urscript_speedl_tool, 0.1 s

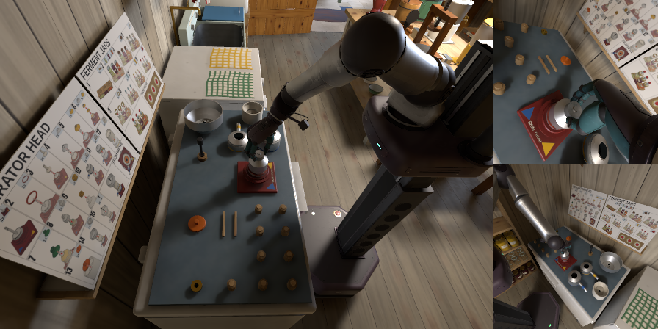R 68 653 594, -2 100 -1, -87 -2 -50, 28, tips 16 24 124, 24 68 125, 6 66 125, -10 42 56, -22 42 51. Base. Camera 801, 3 77 64, 100 -4 0

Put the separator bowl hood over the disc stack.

speedl(in_tool([0.000, 0.000, 0.006, 0.00, 0.00, 0.00]), a=5)
rq_move(220)
set_thumb([0.000, 0.000, 0.000])
set_index([0.000, 0.000, 0.000])
set_middle([0.000, 0.000, 0.000])
set_ring([0.000, 0.000, 0.000])
set_little([0.000, 0.000, 0.000])
set_base([0.000, 0.000, 0.00])
